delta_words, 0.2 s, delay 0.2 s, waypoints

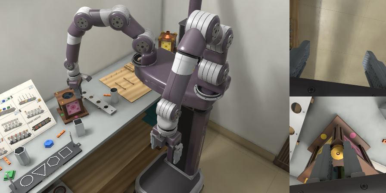R -398 946 1129, 1 100 0, -6 0 -100, 22. L 71 776 584, 0 100 0, 75 0 -66, 94. Base. Camera 1108, -1 65 76, 100 1 0

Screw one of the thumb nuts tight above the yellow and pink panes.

R left 4 down 1 away 1 tipaway 1 cw 54 close 22 L left 2 away 1 tipaway 0 B500500500
